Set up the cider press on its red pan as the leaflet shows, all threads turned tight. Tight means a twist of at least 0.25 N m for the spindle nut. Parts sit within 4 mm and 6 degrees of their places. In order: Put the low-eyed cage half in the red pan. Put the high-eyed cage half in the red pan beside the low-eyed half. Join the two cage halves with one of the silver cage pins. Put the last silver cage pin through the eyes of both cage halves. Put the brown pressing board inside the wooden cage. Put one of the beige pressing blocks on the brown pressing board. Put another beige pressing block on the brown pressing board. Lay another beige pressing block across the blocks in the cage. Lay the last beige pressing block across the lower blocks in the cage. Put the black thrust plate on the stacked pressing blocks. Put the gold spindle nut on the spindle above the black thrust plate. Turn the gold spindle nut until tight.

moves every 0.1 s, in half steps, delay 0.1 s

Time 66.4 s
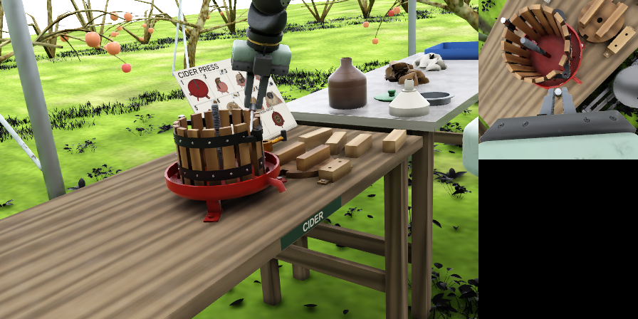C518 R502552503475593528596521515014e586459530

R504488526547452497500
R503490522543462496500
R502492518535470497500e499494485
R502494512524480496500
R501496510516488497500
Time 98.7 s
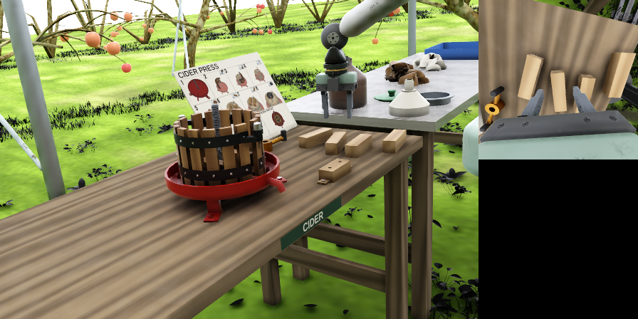C518 R565590607500600500591500459058e638489577

R500552500
R498550501
R500546500
R500536500
R500526500
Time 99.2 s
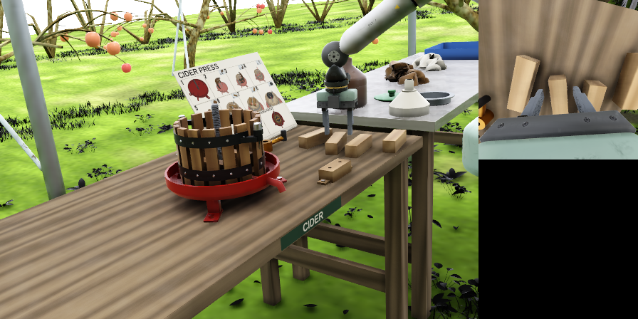C518 R565603607500600500591500459058e636496579

R500512500
hold
hold
R500500500500500500460
R500500500500500500460
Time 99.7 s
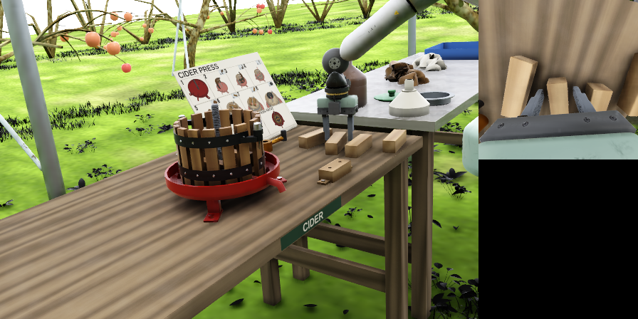C518 R565606607500600500591500459045e635498579

R500500500500500500460
R500500500500500500490
R500500500500500500490
R500500500500500500490
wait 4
R500482500
R497460497
R482440483500502500500
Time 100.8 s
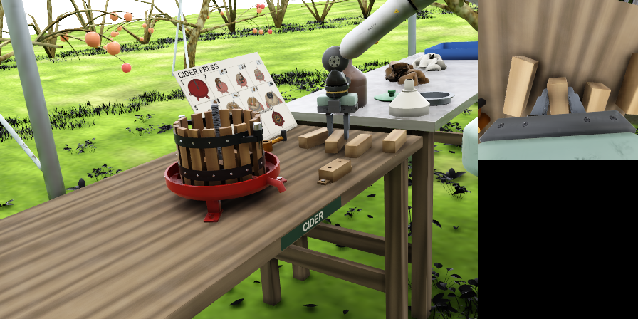C518 R565604607500600500591500459035e635497579

R465430465499504498500
R449422448499504498500
R440418436500506500500
R437416430500508500500
R435416431500508500500
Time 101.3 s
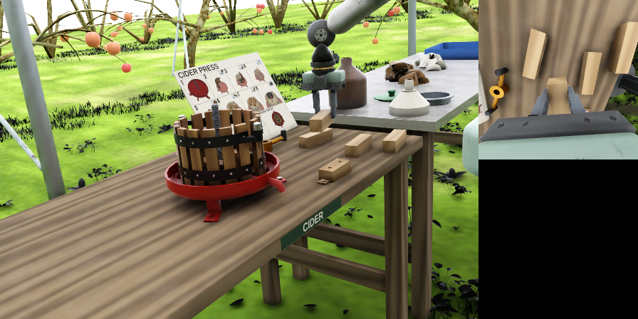C518 R550580592500600500589500454035e629481572

R433416432500506500500
R433418432500508500500
R432422430498508501500
R431428426498508501500
R425444422500508500500
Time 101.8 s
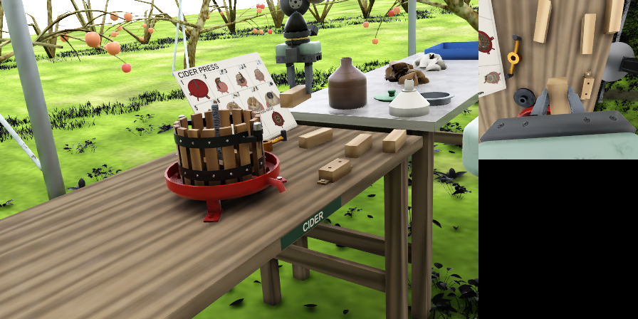C518 R533560575500600500586500448035e619472564

R419464415500508500500
R413486411500510500500
R413500411500510500500
R413506411500510500500
R416506412501508502500
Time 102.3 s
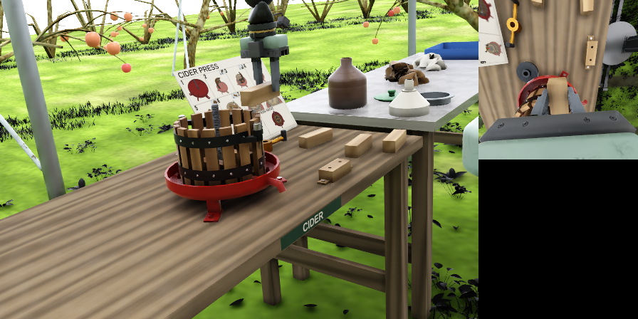C518 R510554550501600500581499441035e599471554

R428506423501508502500
R439506438
R458504457498504501500
R474502473
R487500485501502502500
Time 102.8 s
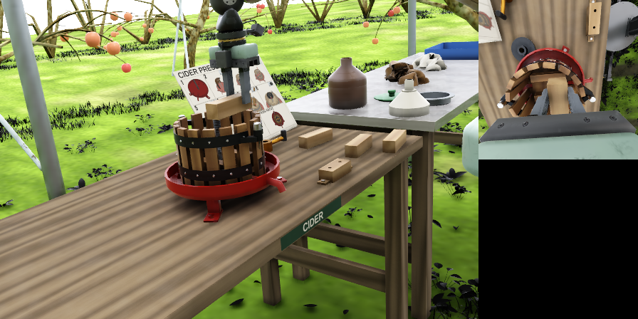C518 R494556533501600500577499436035e582478544

R494500494
hold
hold
hold
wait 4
R499518498
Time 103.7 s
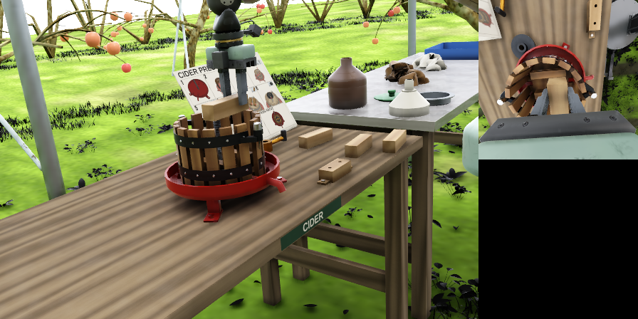C518 R492556532500600500576500436035e580478543

R499540496
R499562496497500499500
R501576497
R502580499
R500568500501500502500
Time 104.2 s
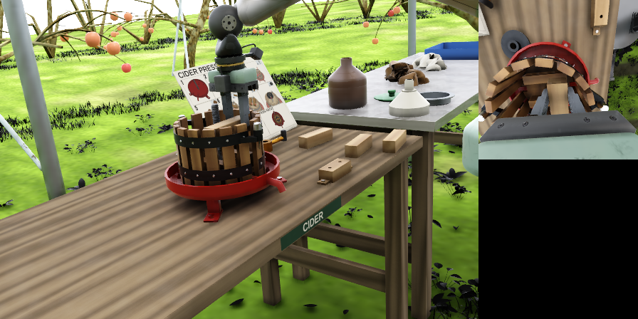C518 R492573531501600499576499436035e577486545

R500550500
R500536500
R497522499
R499502498500500500511
R500500500
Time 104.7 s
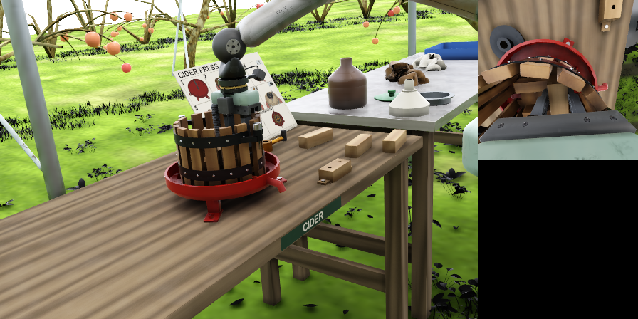C518 R492581531500600499576500435035e576490546

hold
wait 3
R504498505
R507500508500500500460
R506500506500500500460
R503500503500500500465
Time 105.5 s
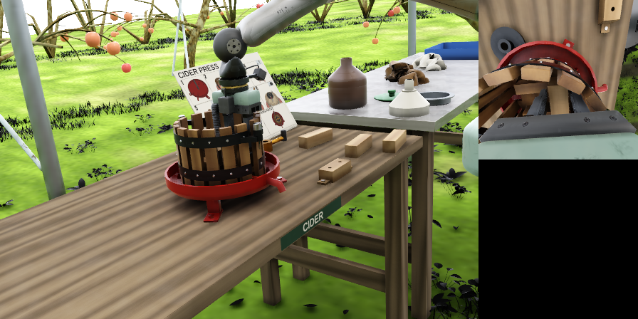C518 R493581532500600499576500435035e576490546

hold
hold
R500496500
R498492501
R497492499
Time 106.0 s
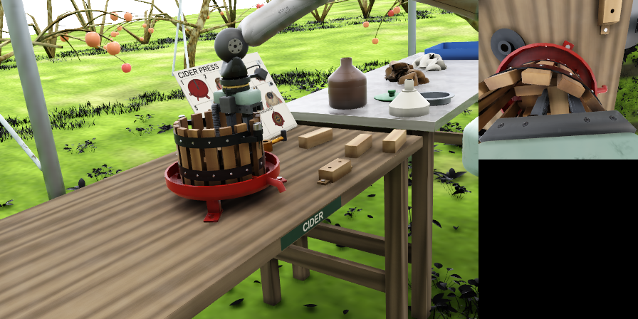C518 R493581533500600499576500435035e577489546

R499494498
hold
hold
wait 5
R500504500
R498508501498500501500
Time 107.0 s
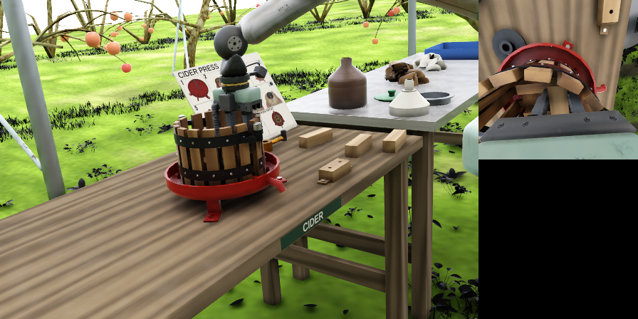C518 R493580532500600499576500435035e577489546

R498508501
R500504500500500500511
hold
hold
hold
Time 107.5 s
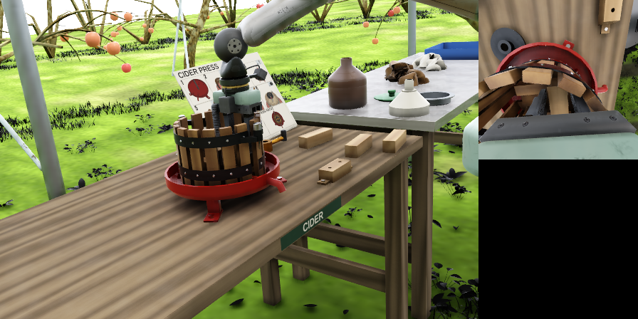C518 R493581532500600499576500435046e576490546

hold
hold
R500486500
R500468500
R500444500
R501422502
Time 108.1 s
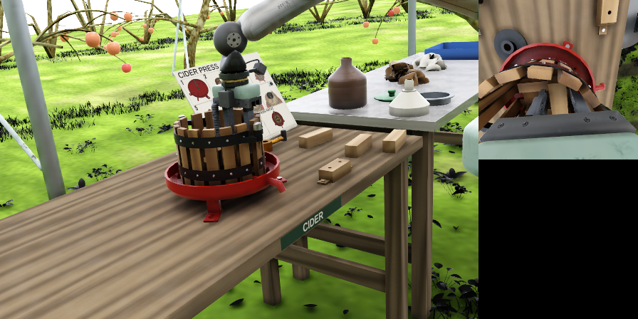C518 R493576532500600499576499435046e577488546

R501406502
R500398500
R500408500
R500424500
R500446500
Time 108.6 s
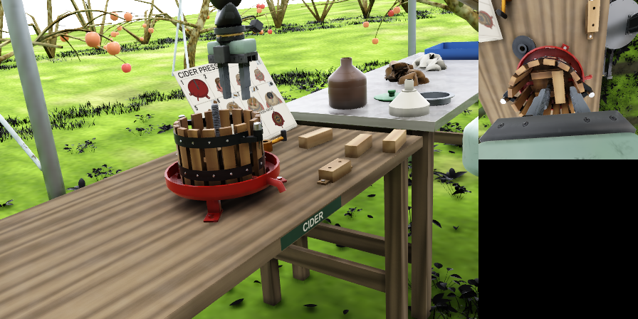C518 R493551533500600499576500435046e582477544

R498464501
R500484500
hold
hold
hold
B500505500
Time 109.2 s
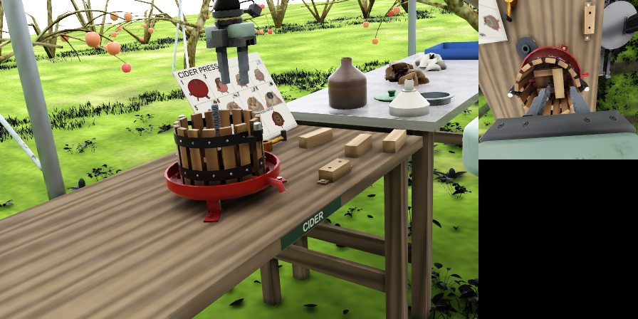C518 R493544533500600499576500435046e583474542

B500516500
B500526500
R497500497500500500500 B500527500
B500517500
hold
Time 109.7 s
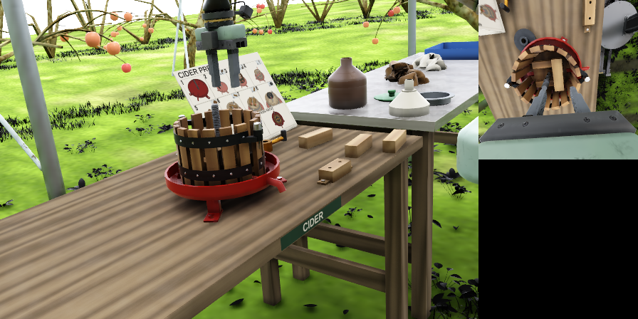C518 R487544525500600499576500435046e577474535

hold
hold
hold
hold
R514506510500500500512
